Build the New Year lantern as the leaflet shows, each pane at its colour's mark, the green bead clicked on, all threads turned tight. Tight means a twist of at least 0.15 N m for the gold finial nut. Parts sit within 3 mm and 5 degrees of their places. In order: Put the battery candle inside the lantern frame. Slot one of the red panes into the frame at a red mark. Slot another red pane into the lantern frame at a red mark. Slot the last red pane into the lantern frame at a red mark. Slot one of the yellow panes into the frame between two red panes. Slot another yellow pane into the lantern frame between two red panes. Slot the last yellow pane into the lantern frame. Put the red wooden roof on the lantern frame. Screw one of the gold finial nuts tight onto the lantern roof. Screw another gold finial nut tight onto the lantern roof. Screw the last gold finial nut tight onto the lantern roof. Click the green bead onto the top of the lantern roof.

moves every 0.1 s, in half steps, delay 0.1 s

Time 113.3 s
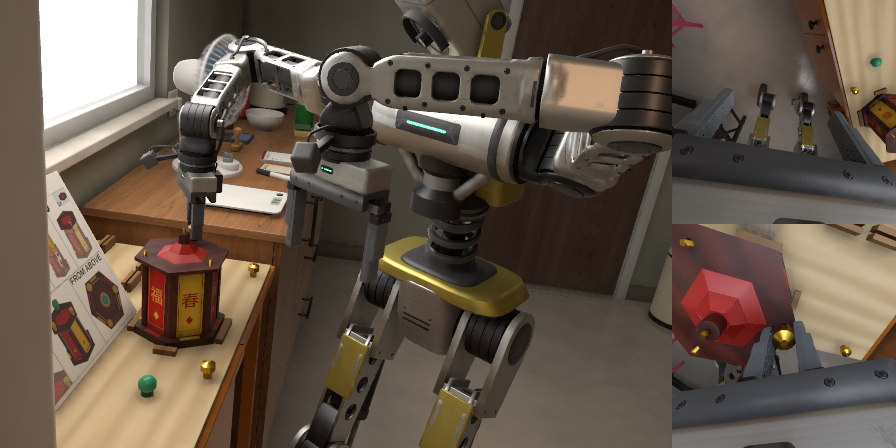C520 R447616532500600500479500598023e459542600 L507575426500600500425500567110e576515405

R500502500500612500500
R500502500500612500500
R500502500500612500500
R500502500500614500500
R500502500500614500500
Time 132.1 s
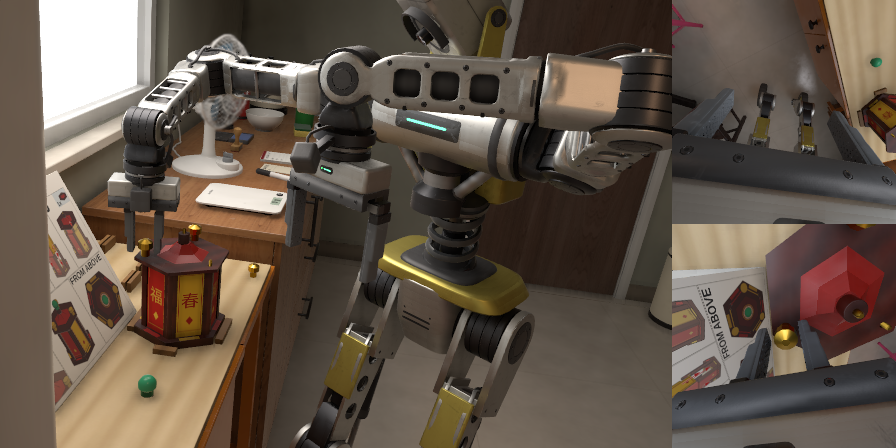C520 R430616508500600500599500510033e443546577 L507575426500600500425500567110e576515405

R502500499498428501500
R500500500500398500500
R500500500500390500500
R500500500500388500500e497492499
R500500500500388500500
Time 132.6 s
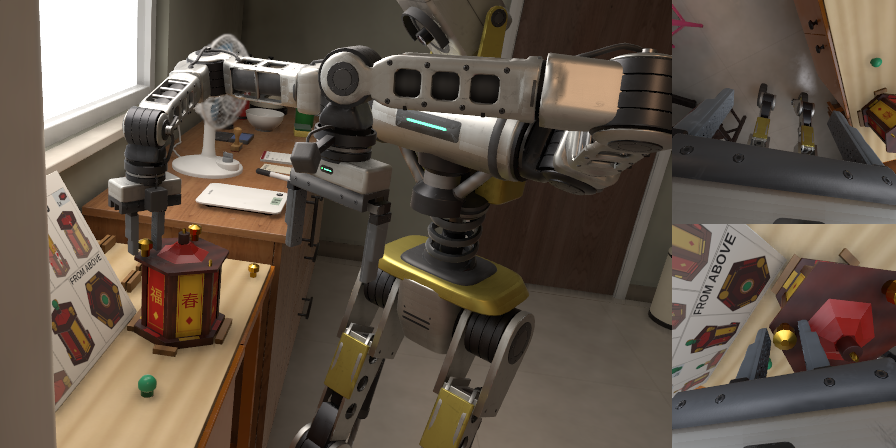C520 R431616508500600500555500584033e443546578 L507575426500600500425500567110e576515405

R500498500500388500500
R500500500500388500500
R500500500500388500500
R500500500500386500500
R500500500500386500500
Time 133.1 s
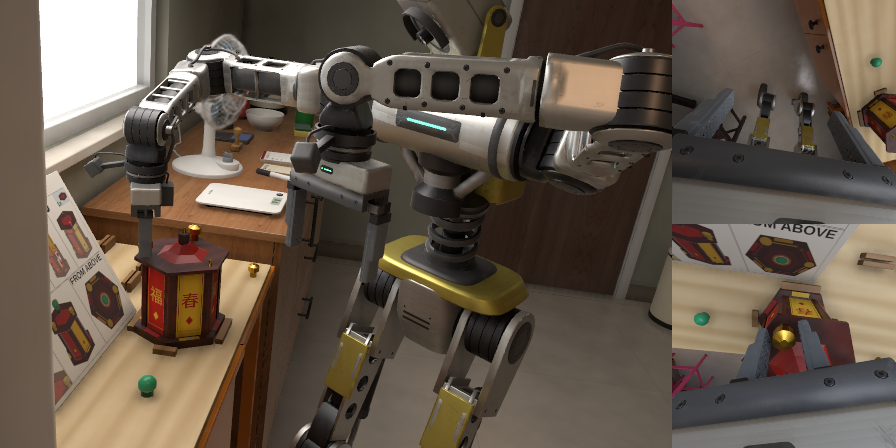C520 R431616508500600500453500588033e443546577 L507575426500600500425500567110e576515405

R500500500500388500500
R500500500499388498500e498494501
R498500501499388498500
R500500500498388501500
R500500500498388501500
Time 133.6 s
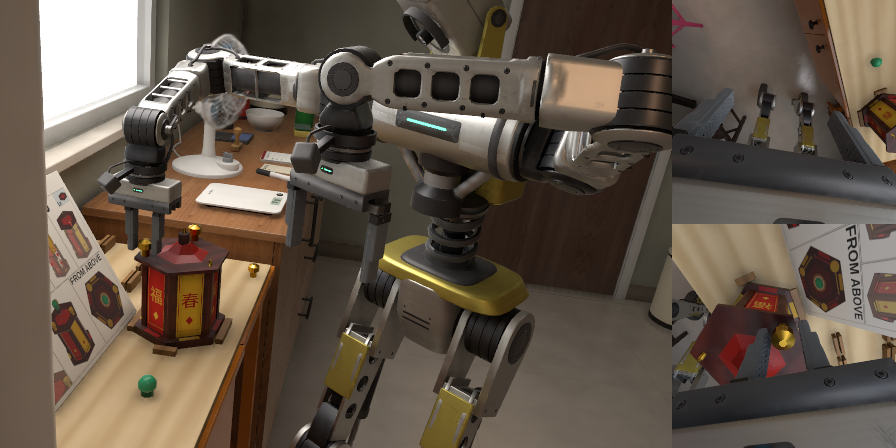C520 R430616508500600500400500501033e443546578 L507575426500600500425500567110e576515405

R500500500500388500500
R500500500500388500500
R500500500500388500500e498494501
R500500500500388500500
R500500500500386500500
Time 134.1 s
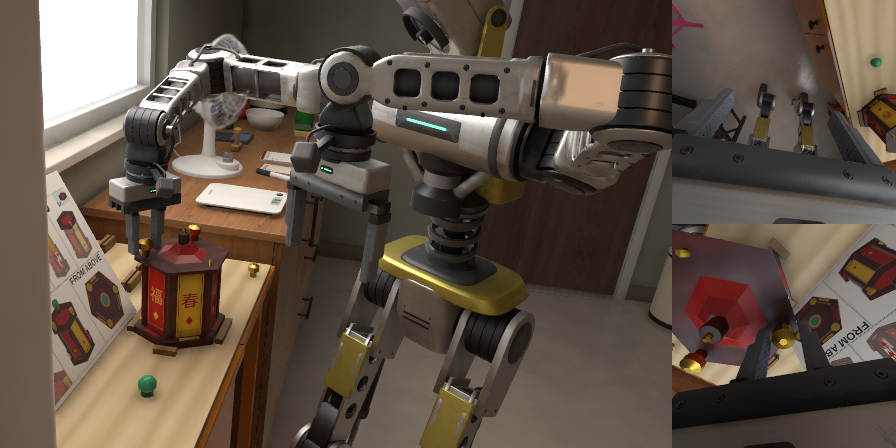C520 R430616508500600500451500413033e443545578 L507575426500600500425500567110e576515405

R500502500500386500500
R500500500500414500467
R500500500500460500500
hold
hold
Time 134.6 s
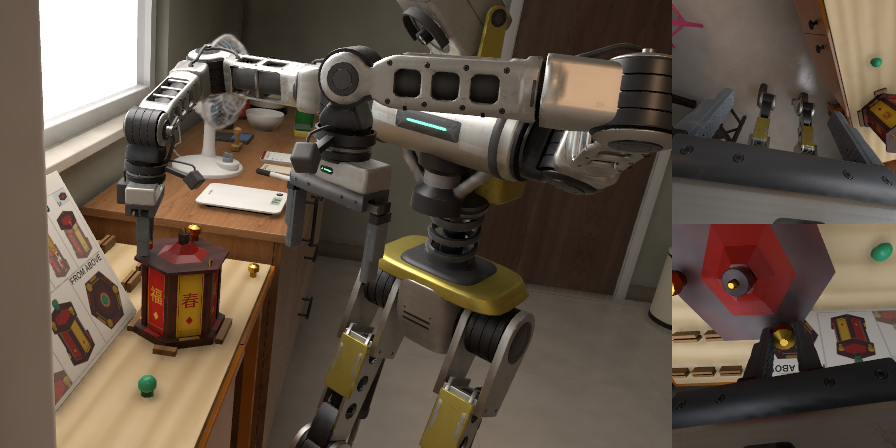C520 R430616508500600500510500401023e443546578 L507575426500600500425500567110e576515405

R500500500500526500500
R500500500500570500500
R500500500500602500500
R500500500500612500500e497494499
R500500500500612500500
